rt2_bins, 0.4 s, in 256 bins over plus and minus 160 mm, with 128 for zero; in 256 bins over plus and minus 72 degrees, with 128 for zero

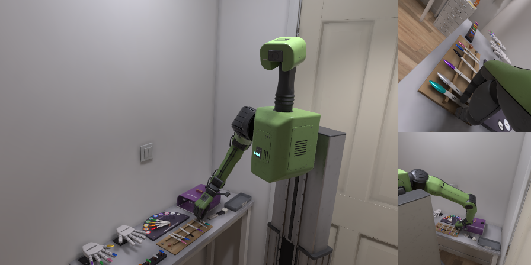R 90 -486 28, 14 -13 -98, 93 36 9, 3, tips 15 32 124, 16 57 124, 6 44 71, -10 40 64. Base. Camera 802 750 902, -47 -84 -26, -88 48 3

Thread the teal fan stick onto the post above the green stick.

0 129 129 126 126 128 128 245 128 128 128 128 128 128 128 128 128 128 128 128 128 128 128
